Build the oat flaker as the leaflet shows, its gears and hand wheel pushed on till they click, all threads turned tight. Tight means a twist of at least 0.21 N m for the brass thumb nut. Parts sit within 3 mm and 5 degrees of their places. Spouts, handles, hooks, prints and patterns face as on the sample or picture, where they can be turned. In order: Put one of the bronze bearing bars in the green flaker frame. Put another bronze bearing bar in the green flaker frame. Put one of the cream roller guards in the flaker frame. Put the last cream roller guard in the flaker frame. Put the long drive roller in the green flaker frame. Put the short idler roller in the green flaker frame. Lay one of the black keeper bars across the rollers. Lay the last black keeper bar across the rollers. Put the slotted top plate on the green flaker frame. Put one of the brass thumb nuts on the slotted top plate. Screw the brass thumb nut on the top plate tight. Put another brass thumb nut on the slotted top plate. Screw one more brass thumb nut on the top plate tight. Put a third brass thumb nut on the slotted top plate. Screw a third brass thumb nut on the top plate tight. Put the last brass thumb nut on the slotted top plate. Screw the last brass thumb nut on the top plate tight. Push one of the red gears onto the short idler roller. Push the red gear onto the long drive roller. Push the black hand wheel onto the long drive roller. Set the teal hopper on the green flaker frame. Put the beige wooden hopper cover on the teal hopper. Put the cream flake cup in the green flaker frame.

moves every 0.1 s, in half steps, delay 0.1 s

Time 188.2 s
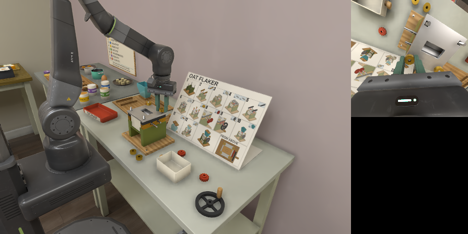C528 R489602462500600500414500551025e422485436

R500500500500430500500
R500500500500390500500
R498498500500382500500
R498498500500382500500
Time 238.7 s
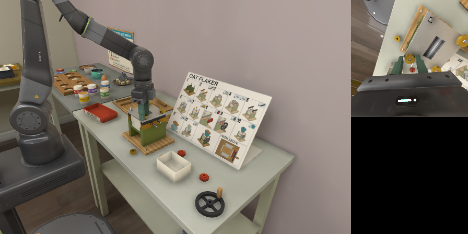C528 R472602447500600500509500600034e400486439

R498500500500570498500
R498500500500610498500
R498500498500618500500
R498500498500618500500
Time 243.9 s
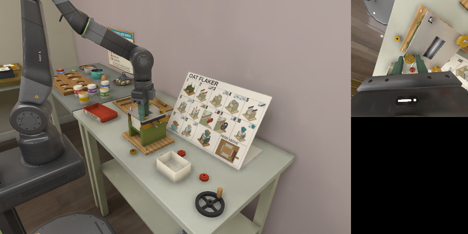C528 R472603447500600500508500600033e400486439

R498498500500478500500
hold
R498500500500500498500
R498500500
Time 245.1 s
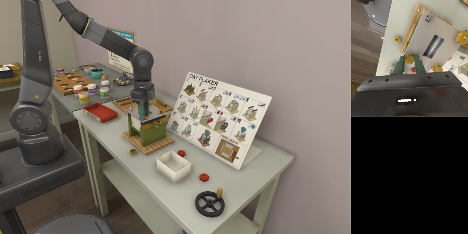C528 R471603447500600500555500583027e400486439

R498498500500618500500
R498498500500618498500
R500498500500618498490
R500498500500618500500
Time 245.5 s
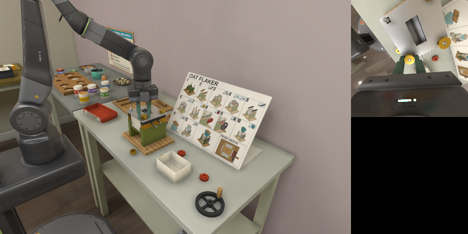C528 R471603447500600500600500509027e399486439

R500498500500616500500
R500498500500616500500
R500498500500618498500
R500498498500618498500
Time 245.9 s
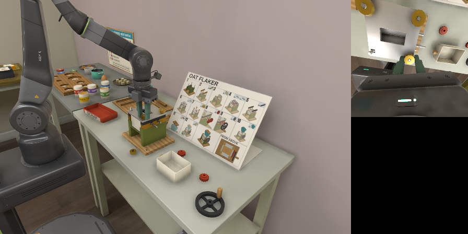C528 R471603447500600500569500428027e399486439

R502498498500616498500
R502498498500616500500
R502498498500618498500
R502498498500618498500
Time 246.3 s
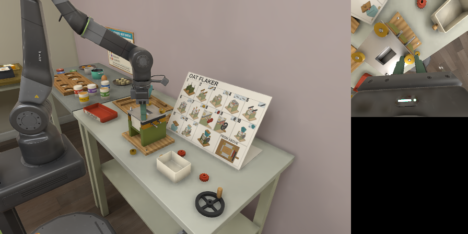C528 R471603447500600500487500401027e399486439

R502498498500618498500
R502498496500618498500
R500498496500616498500
R500498496500616498500
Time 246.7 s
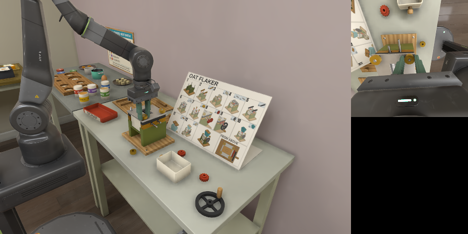C528 R471603447500600500414500449027e400486439

R500498496500618498500
R500498496500618498500
R500498496500618498500
R500498496500616500500
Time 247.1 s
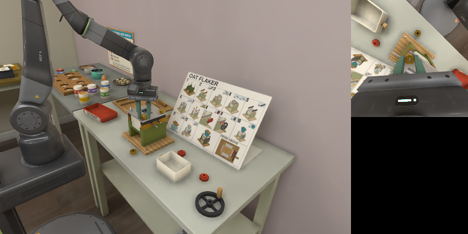C528 R471603447500600500406500535027e400486439

R498498496500600500510
R498498496500518500507
R498498496498430500500
R498498496498390500500
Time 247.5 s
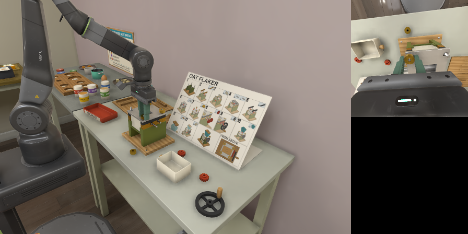C528 R471603447500600500426500567027e400486439

R498498498500380500500
R498500500500382500500
R498500500500384500500
R498500500500382500500
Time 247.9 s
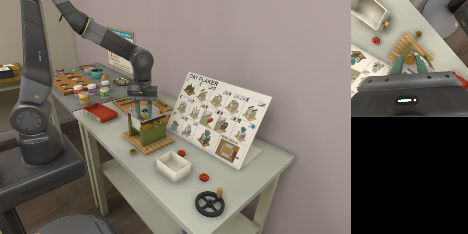C528 R471603447500600500401500485034e400486439

R500498500500382500500
R500498500500382500500
R498500500500382500500
R498500500500384500500
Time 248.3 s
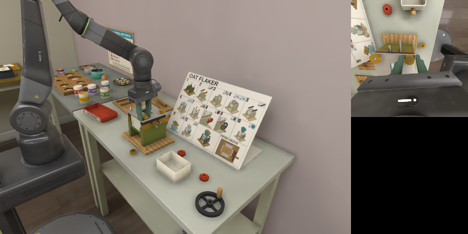C528 R472603447500600500451500413034e400486439

R498498500498384500500
R498498500498382500500
R498500500500382500500
R498500500500384500500
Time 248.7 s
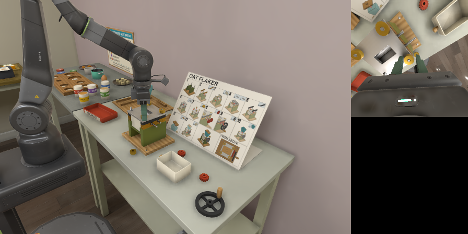C528 R471603447500600500538500407034e399486439

R498498500500384500500
R498498502500382500500
R500500500500382500500
R500500500500384500500
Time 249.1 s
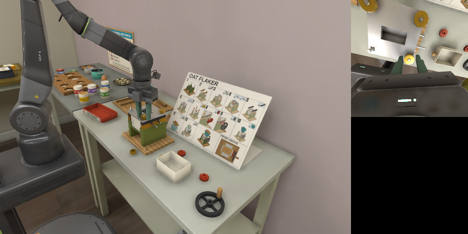C528 R471603447500600500596500471034e400486439

R498498500500384500500
R498498500500382498500
R498500500500382498500
R498500500498384500500
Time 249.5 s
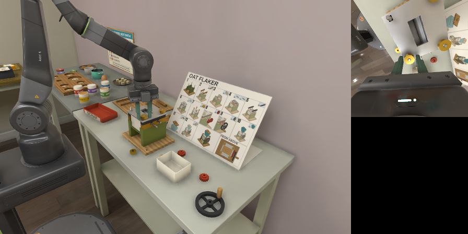C528 R471603447500600501582499557034e400486439

R498498500498384500500
R498498500500382500500
R498500500500398500487
R500500500500482500500
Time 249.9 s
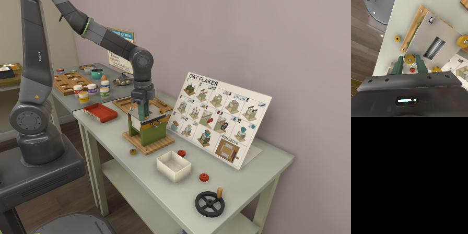C528 R471603447500600500508500600034e400486439

R498500500500572500500
R498498498500610500500
R498498498500618500500
R498498498500618500500
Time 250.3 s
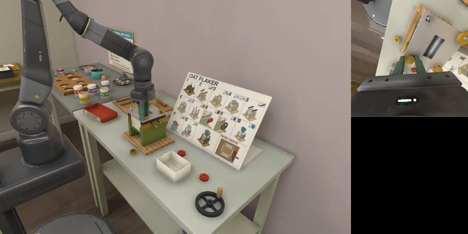C528 R471603447500600500555500584027e400486439

R498498498500618500490
R500498498500618498500
R500498498500618498500
R500498498500618498500
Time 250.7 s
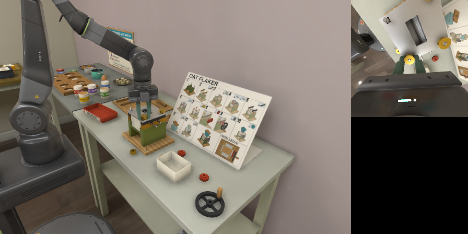C528 R471603447500600500600500509027e400486439

R500498498500616498500
R500498498500616498500
R500498498500618498500
R500498498500618498500
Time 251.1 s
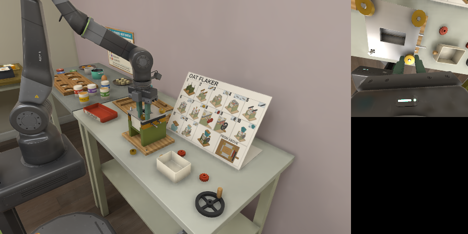C528 R471603447500600500569500428027e399486439

R500498498500618500500
R500498498500618500500
R500498498500616500500
R500498498500616500500
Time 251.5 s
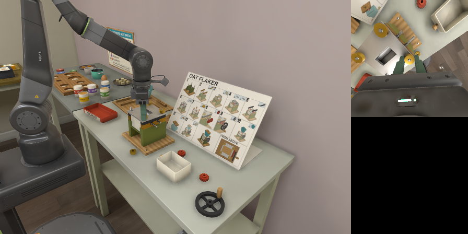C528 R471603447500600500486500401027e400486439

R500498498500618500500
R500498496500618500500
R500498496500618500500
R500498496500618500500
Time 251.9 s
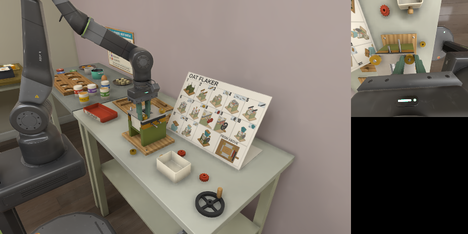C528 R471603447500600500414500449027e400486439

R500498496500618500500
R500498496500616500500
R500498496500616500500
R500498496500618500500
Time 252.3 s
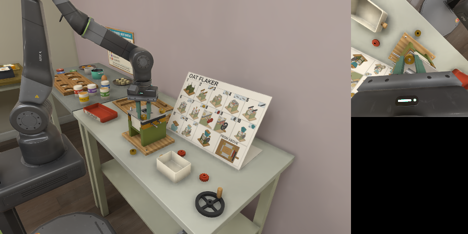C528 R471603447500600500406500535027e400486439

R498498496500610500500
R498498496500568500500
R498498496500524500500
hold
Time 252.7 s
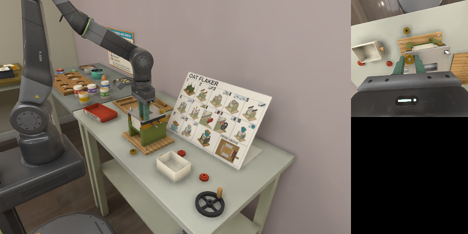C528 R471603447500600500445500584027e400486439

hold
R498498498500500500500
hold
hold
hold
R498498500500500500500
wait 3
R498498498500490500510
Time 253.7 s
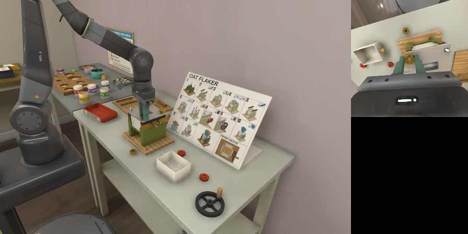C528 R471603447500600500447500585027e400486439

R498498498500450500507
R498498498500408500500
R498498496500390500500
R498498498498388500500
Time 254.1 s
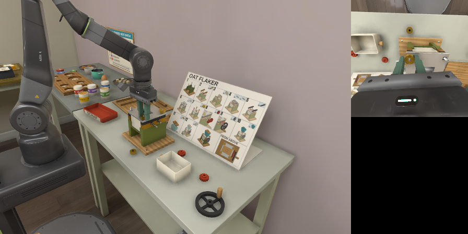C528 R471603447500600500414500551037e400486439

R500500500498388500500
R500500500500388500500
R498498500500388500500
R498498500500388500500
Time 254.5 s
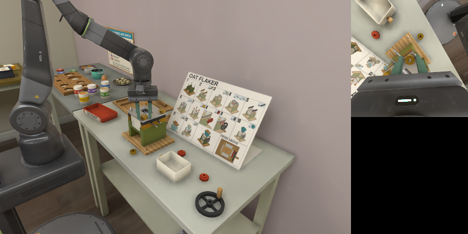C528 R472603447500600500405500468034e400486439

R498500500500388500500
R500500500500388500500
R498498500500388500500
R498498500500388500500
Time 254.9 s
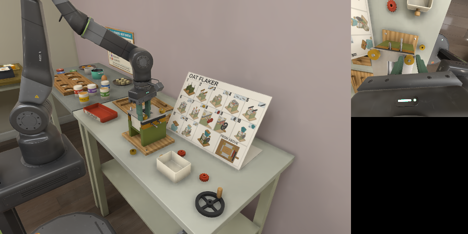C528 R472603447501600500462500407034e400486439

R498500500498388500500
R498500500498388500500
R498498500500388500500
R498498500500388500500
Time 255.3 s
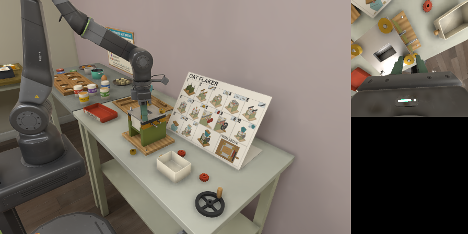C528 R471603447501600500545500411034e400486439

R498500500500388500500
R498500502500388500500
R500498500500388500500
R500498500498388500500
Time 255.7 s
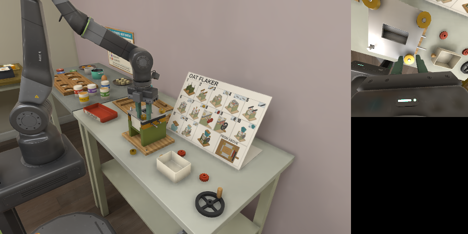C528 R471603447500600501597500476034e400486439

R498500500498388498500
R498500500500388500500
R498498500500388500500
R498498500500404500487
